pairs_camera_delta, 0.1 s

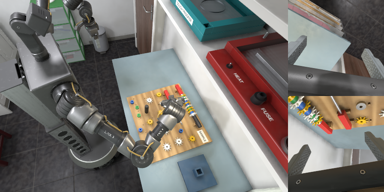R 181 26 1001, 18 -15 97, -96 20 21, 108. L -328 -365 1055, -1 55 84, -54 -71 46, 110. Base. Camera 1017, 1 -55 -83

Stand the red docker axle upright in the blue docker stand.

R: position x=+7 y=-11 z=+34 rotation rx=-4.9 ry=-7.9 rz=-1.4 grip=-40 | L: position x=+1 y=-1 z=+1 rotation rx=-0.1 ry=+0.0 rz=+0.0 | base forward=+0 left=+0 turn_left=+0.0
